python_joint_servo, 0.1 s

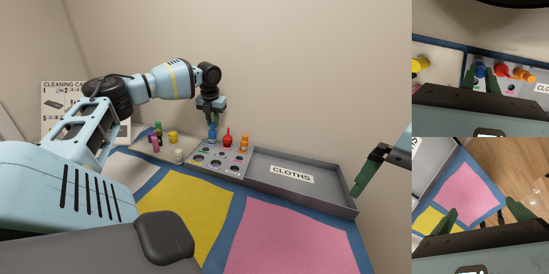R joints 149 7 -92 77 -65 97 -109, 498 19 203, 0 0 -100, 0 -100 0, 110. L joints -25 114 62 76 94 -85 36, 566 559 123, 20 10 -97, 49 -87 1, 23. Torso joints 332. Base. Head 55 30. Camera 190 74 407, 50 71 -50, 82 -57 0
right.servo_j([2.595, 0.115, -1.606, 1.344, -1.126, 1.689, -1.894])
right.gripper.move(0.110)
left.servo_j([-0.437, 1.986, 1.090, 1.322, 1.645, -1.484, 0.634])
left.gripper.move(0.023)
torso.move(0.332)
base.move(0.000, 0.000, 0.000)
head.move(0.961, 0.523)

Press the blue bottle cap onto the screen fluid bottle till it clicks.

left.servo_j([-0.437, 1.984, 1.089, 1.324, 1.644, -1.483, 0.634])
left.gripper.move(0.000)
head.move(0.960, 0.522)
